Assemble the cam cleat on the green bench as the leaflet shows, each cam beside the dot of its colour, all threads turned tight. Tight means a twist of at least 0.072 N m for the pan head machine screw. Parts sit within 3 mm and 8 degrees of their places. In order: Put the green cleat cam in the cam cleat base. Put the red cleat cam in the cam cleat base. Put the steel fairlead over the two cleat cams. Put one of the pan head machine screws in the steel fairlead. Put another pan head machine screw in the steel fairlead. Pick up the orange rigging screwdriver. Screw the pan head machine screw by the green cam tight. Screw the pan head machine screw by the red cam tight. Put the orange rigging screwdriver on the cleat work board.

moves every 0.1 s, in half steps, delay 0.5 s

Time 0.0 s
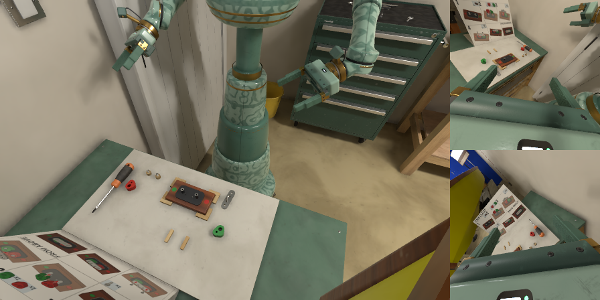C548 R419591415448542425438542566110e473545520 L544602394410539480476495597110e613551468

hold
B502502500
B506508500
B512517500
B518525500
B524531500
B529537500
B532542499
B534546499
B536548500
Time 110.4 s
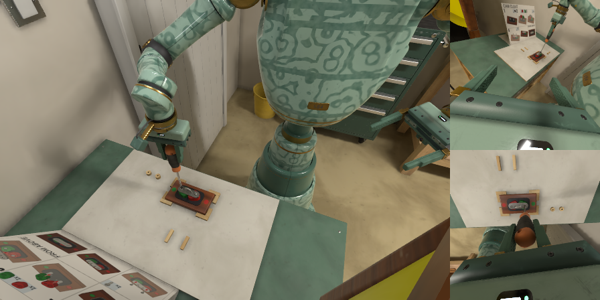C548 R464624352500600500409500542033e447582421 L594603342410539480476495597110e689592409

R503504497500620500500
R503504497500620500500e494488496
R501504497498620501500
R501504497498622501500
R499506498498620501500e496490500
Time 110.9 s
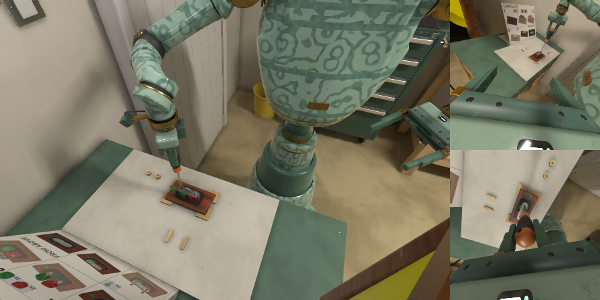C548 R465624352499600501487499599033e444576421 L594603342410539480476495597110e689592409

R498506496498620501500
R498506496498620501500
R497506499496620502500e495490504
R497506499496620502500
R497506499496620502500
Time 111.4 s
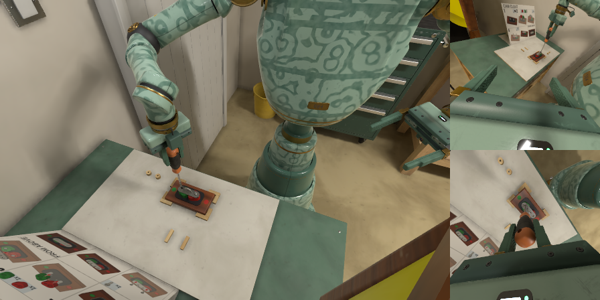C548 R465624352499600502589500545033e442571419 L594603342410539480476495597110e689592409

R497506499497620503500e495492504
R497506499497612503500
R497506499498572501500
R497504499498528501500
hold
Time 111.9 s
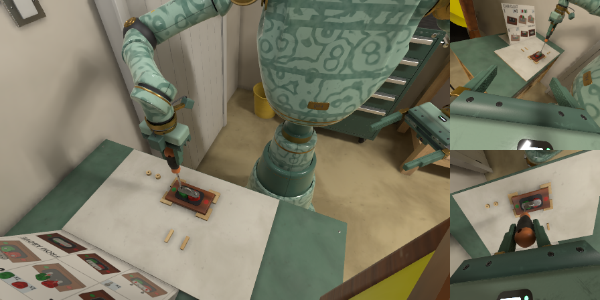C548 R464624351500600502580501440033e440567418 L595603342410539480476495597110e689592409

hold
R500498500498494501500
R499492498498482501500
R499490498498444501500
R502494499497404499500e503508503
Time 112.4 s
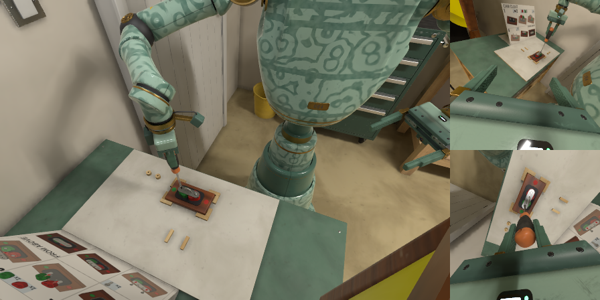C548 R464624351501600502527502404033e439566418 L594602342410539480476495597110e689592409

R503498501499386498500
R503500501502384499500e507518501
R502498499502384499500
R503500501501384497500
R503500501501384497500e507518501
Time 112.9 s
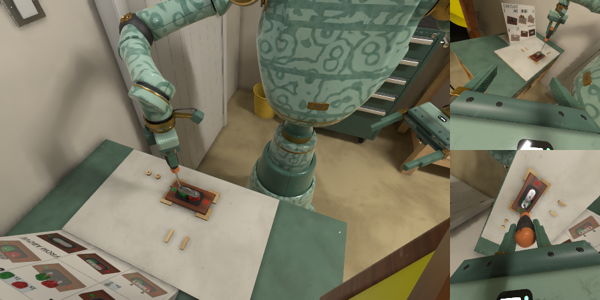C548 R464623351500600501546501411033e439566418 L594603342410539480476495597110e689592409

R503498501500382500500
R503500503500382500500e510518502
R502500504499384498500
R499500503501384497500e511520504
R501498502500384500500
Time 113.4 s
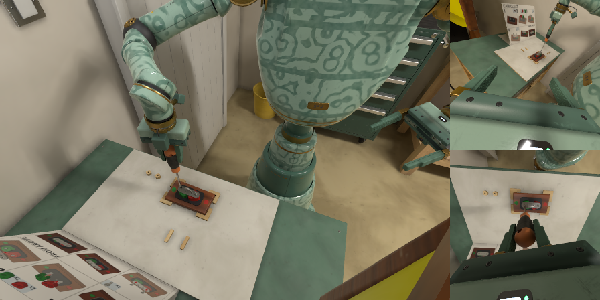C548 R465623351501600501600499500033e441569419 L594603342410539480476495597110e689592409

R501498502500384500500e511522504
R499500503499382498500
R499500503501382497500e512524503
R499500503502384499500
R498500501500384500500e516526502
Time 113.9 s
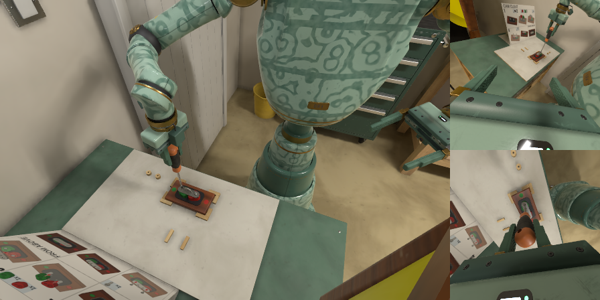C548 R465623352501600501545499589033e443575420 L594603342410539480476495597110e689591409

R498498501499384498500
R499498503501382497500e520528500
R496500502501382497500e515520500
R497500499499382498500
R499500498499392498500e500500500
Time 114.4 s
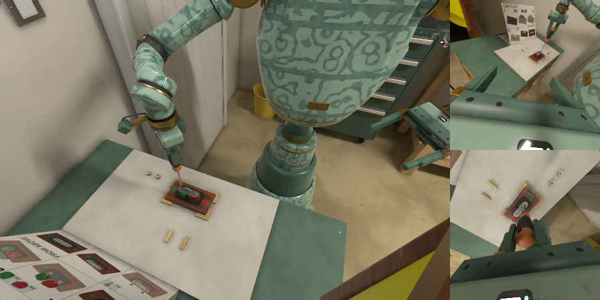C548 R465623352500600501432499573033e447582420 L594603342410539480476495597110e689592409

R500506500500432500500
R498512501500476500500
R500510500
hold
hold
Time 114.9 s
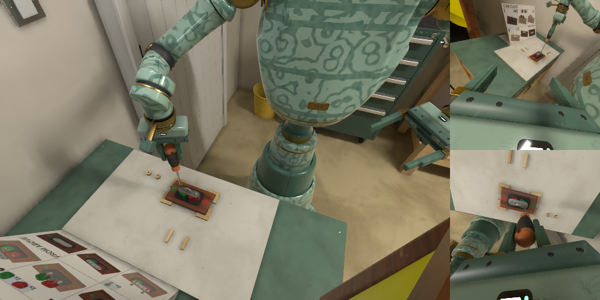C548 R464623352500600501402501482033e451586420 L594602342410539480476495597110e689592409

R500508500500550500500
R501508502501598502500
R501506502501614502500e484478503
R503506501501616502500
R503506501501618502500e487480501
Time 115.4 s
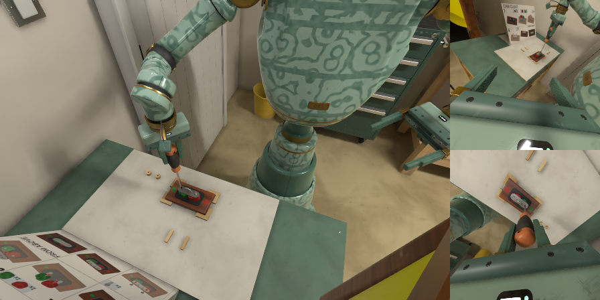C548 R464624352500600501412501453033e451587420 L595603342410539480476495597110e689592409

R503506501501618502500
R503506501500618500500e489484500
R504506498500616500500
R504506498500616500500e492486497
R504506498500618500500
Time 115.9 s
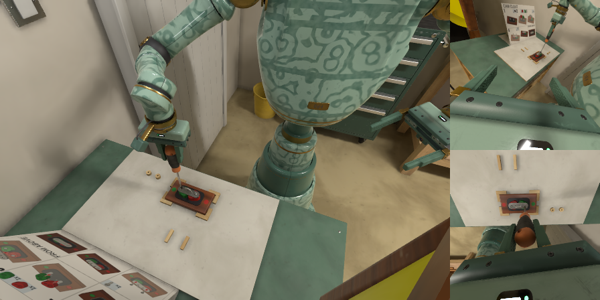C548 R464624352500600501404500530033e447581421 L594603342410539480476495597110e689592409

R503506497498618501500e495490498
R503506497498618501500
R501506497497618499500
R500506496497616499500e496492502
R500506496498616501500
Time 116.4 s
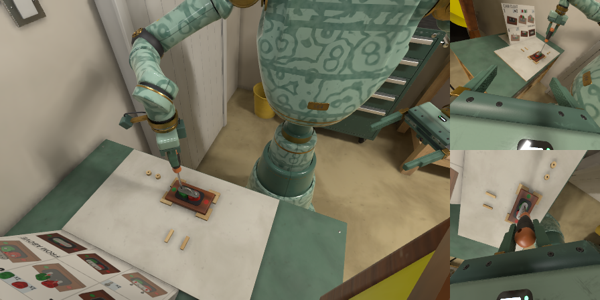C548 R465624352499600501482499598033e444576420 L594603342410539480476495597110e689592409

R500506496498618501500
R498506496496618502500e495492504
R499506498496618502500
R497506499496618502500
R497506499496618502500e497492503
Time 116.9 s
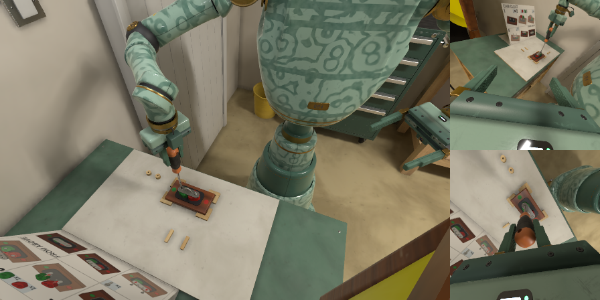C548 R465624352500600502579499561033e442572419 L595602342410539480476495597110e689592409

R497506499496618502500
R497506499496612502500
R500500500500458500500
hold
hold
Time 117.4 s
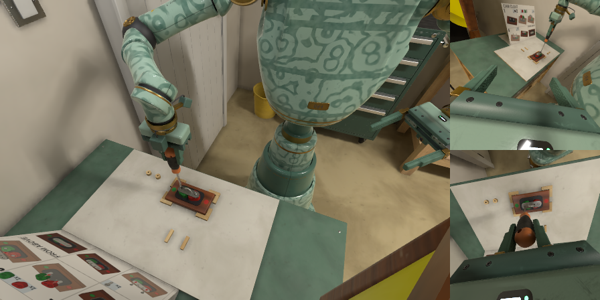C548 R464624351500600502586501449033e440568418 L595602342410539480476495597110e689592409

R500500500500496500500
hold
R500500500500506500500
R500500500500520500500
R500502500500530500500
